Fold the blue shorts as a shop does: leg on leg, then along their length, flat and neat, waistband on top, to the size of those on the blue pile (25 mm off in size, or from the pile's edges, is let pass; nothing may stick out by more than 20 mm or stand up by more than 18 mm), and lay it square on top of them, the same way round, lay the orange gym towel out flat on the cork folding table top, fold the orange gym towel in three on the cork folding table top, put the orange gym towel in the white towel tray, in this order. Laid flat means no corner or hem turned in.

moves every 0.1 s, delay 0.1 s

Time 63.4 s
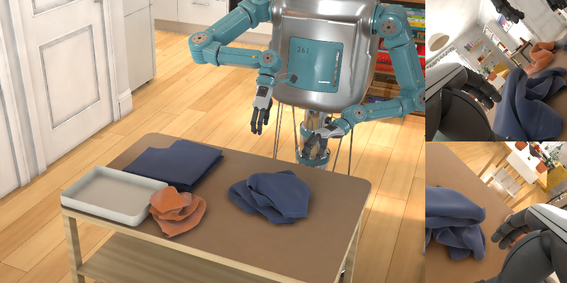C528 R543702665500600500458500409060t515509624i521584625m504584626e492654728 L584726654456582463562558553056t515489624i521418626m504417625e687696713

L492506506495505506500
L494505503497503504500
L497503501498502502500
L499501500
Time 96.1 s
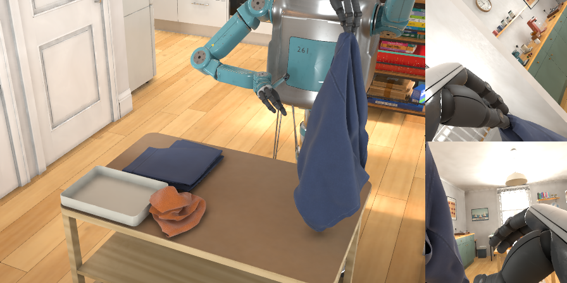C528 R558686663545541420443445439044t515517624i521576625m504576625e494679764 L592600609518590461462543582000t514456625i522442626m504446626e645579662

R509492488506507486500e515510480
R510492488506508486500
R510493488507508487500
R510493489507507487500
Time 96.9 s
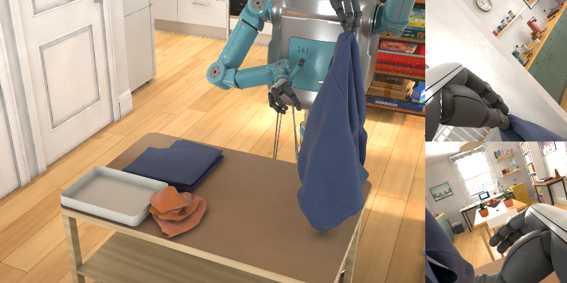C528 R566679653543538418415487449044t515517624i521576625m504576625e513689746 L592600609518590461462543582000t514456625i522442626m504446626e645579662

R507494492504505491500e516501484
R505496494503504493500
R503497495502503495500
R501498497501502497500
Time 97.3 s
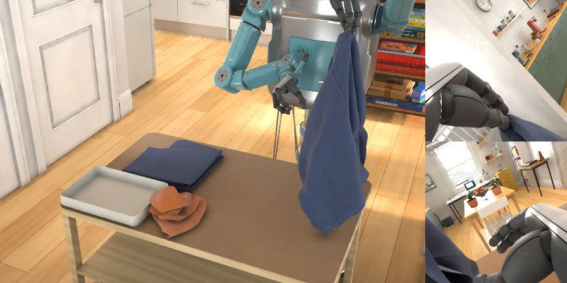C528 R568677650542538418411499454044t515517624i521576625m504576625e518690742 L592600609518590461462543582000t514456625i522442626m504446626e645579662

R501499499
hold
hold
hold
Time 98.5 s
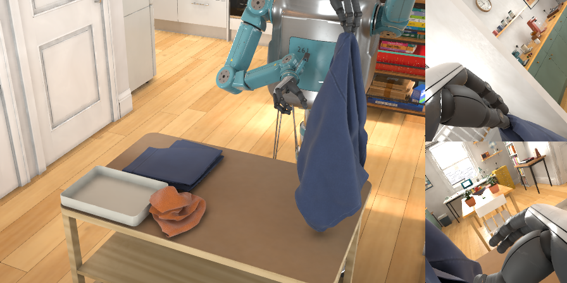C528 R568677649542538417411500455044t515517624i521576625m504576625e519690741 L592600609518590461462543582000t514456625i522442626m504446626e645579662

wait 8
R501500500500500502500t500503500i500497500m500497500
R503500500499501503500t500509500i500491500m500491500
R505500499498502505500t500512500i500488500m500488500
R507501499497503507500t500501500i500499500m500499500
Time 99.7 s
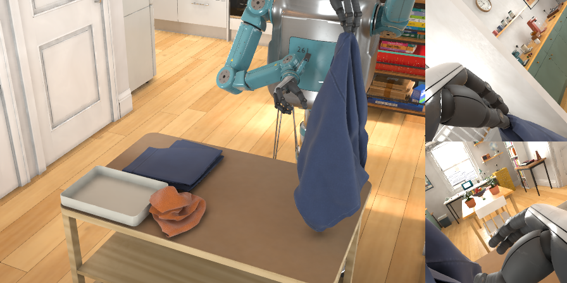C528 R569677649540538417410497456033t515523624i521570625m504571625e521690740 L592600609518590461462543582000t514456625i522442626m504446626e645579662

R510500499496504509500t500505499i500497499m500499499
R511501499495505510500t500502500i500497500m500496500
R512501499495505510500m500495500
R512501499495505510500t500503500m500496500
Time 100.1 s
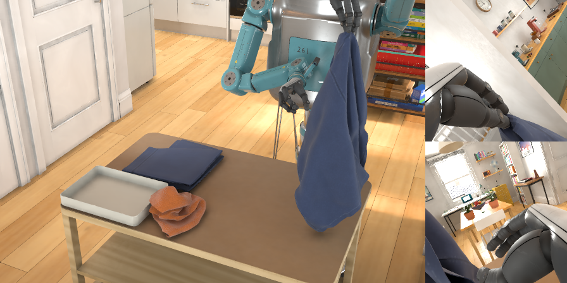C528 R572677649531538413409484461024t515528624i521566625m504567625e525691738 L592600609518590461462543582000t514456625i522442626m504446626e645579662

R511500498495505511500t500504499i500498499m500499499e512499490
R511500498495504511500t500501500i500499500m500499500e511498490
R511501498496504510500t500501500i500498500e513498492
R511502499496505510500t500505499i500495499m500498500e514499493
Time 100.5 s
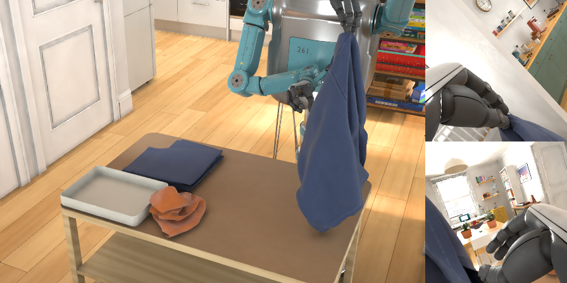C528 R576677648519535408411468469017t515531624i521563625m504564625e531691734 L592600609518590461462543582000t514456625i522442626m504446626e645580662

R510501499496504509500t500500501i500501500m499500500
R509501499496503508500
R506501499497503506500i500503501
R504500499498502504500t500499500
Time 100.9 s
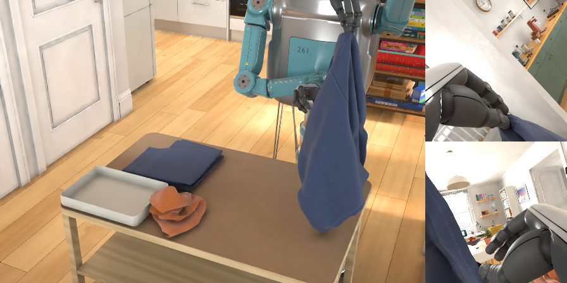C528 R580678647509532405414454477016t515531624i521562625m504563625e536691732 L592600609518590461462543582000t514456625i522442626m504446626e645579662

R502500500m501500500
R501500500
hold
R500500500
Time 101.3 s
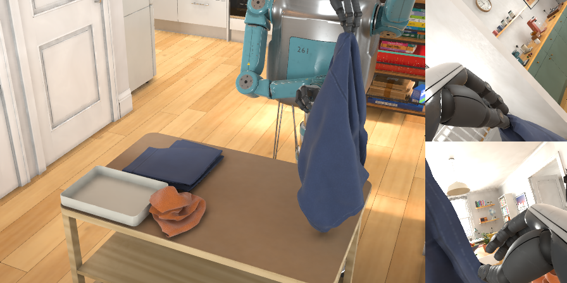C528 R581678647506530405415451479018t515530624i521563626m504563625e537691731 L592600609518590461462543582000t514456625i522442626m504446626e645579662

hold
hold
hold
hold
hold
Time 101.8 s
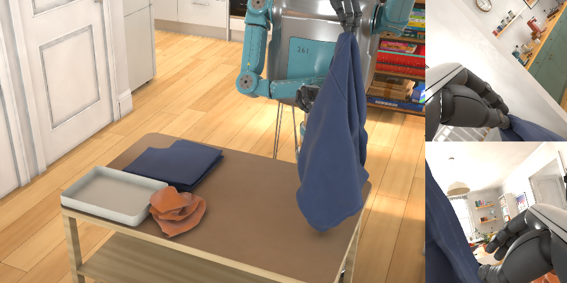C528 R581678647506530405415451479018t515530624i521563626m504563625e537691731 L592600609518590461462543582000t514456625i522442626m504446626e645579662

hold
hold
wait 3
R499500500
R497500500
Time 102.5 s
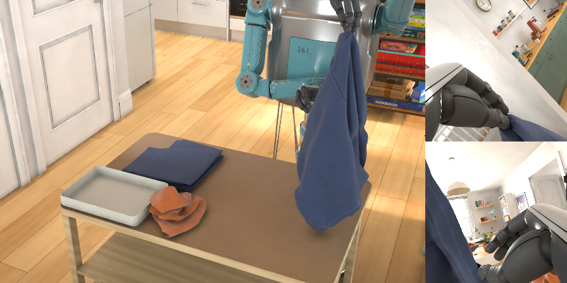C528 R581678647506530405415451479018t515530624i521563626m504563625e537691731 L592600609518590461462543582000t514456625i522442626m504446626e645579662

R495500499
R494500498
R493501496
R494502494
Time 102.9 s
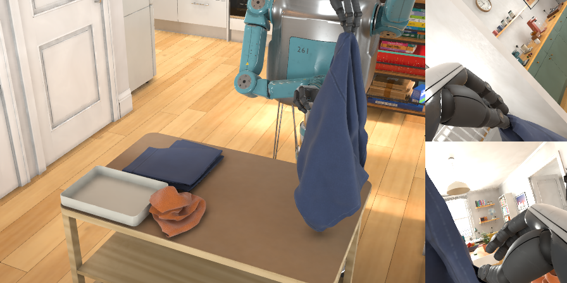C528 R579678646506530405415451479018t515530624i521563626m504563625e535691732 L592600609518590461462543582000t514456625i522442626m504446626e645579662

R497503492
R500503491
R501503491
R501503491
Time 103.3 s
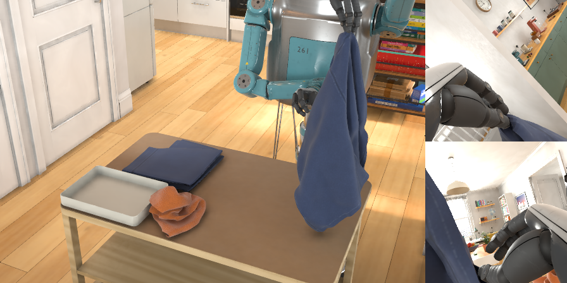C528 R578679642506530405415451479018t515530624i521563626m504563625e536690730 L592600609518590461462543582000t514456625i522442626m504446626e645579662

R501503491
R502502491
R502501491
R501500493e501496494
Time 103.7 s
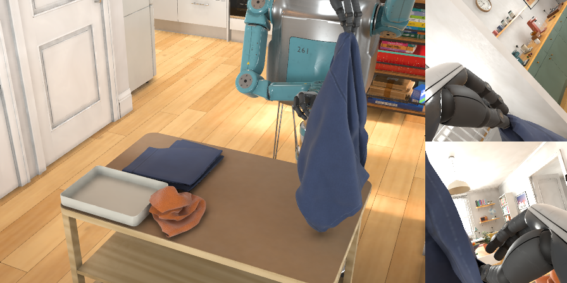C528 R579680639506530405415451479018t515530624i521563626m504563625e537689729 L592600609518590461462543582000t514456625i522442626m504446626e645579662

R500501495
R501501497
R501500498
hold
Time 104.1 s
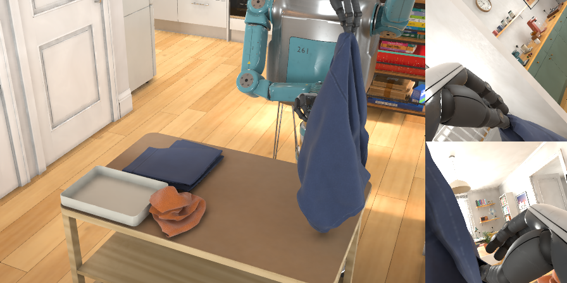C528 R579681637506530405415451479018t515530624i521563626m504563625e538688727 L592600609518590461462543582000t514456625i522442626m504446626e645579662

hold
hold
hold
hold
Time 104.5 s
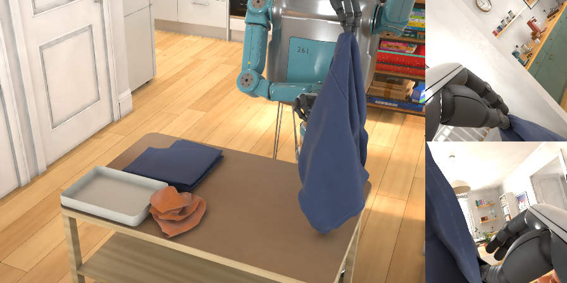C528 R579680636506530405415451479018t515530624i521563626m504563625e538688727 L592600609518590461462543582000t514456625i522442626m504446626e645579662

hold
hold
hold
hold
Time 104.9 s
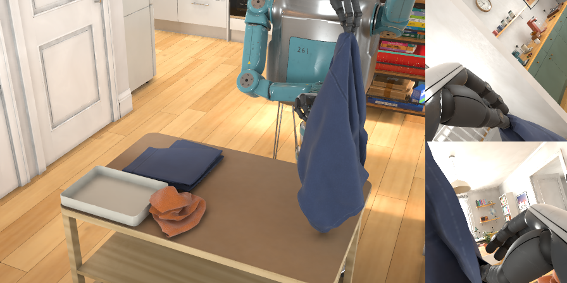C528 R579680636506530405415451479018t515530624i521563626m504563625e538688727 L592600609518590461462543582000t514456625i522442626m504446626e645579662

hold
hold
hold
hold
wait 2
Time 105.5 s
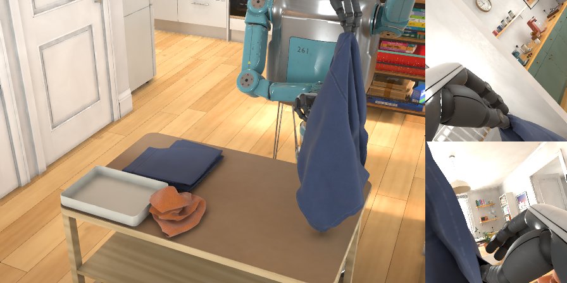C528 R579680636506530405415451479018t515530624i521563626m504563625e538688727 L592600609518590461462543582000t514456625i522442626m504446626e645579662

hold
hold
hold
hold
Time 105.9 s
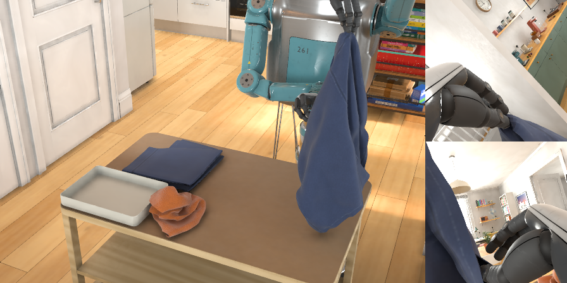C528 R579680636506530405415451479018t515530624i521563626m504563625e538688727 L592600609518590461462543582000t514456625i522442626m504446626e645579662

hold
hold
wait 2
R499500500501499500500
R499500500502497500500
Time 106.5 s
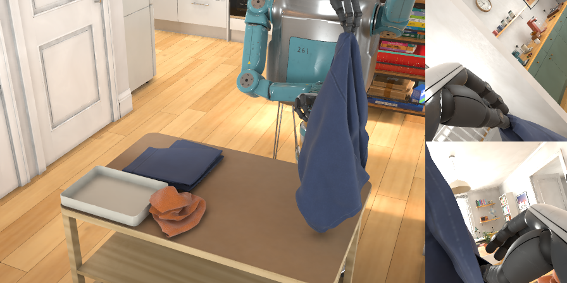C528 R579680636506530405415451479018t515530624i521563626m504563625e538688727 L592600609518590461462543582000t514456625i522442626m504446626e645579662

R499500499503496499500
R499499498504495498500
R499498497505493498500
R498498497505491498500
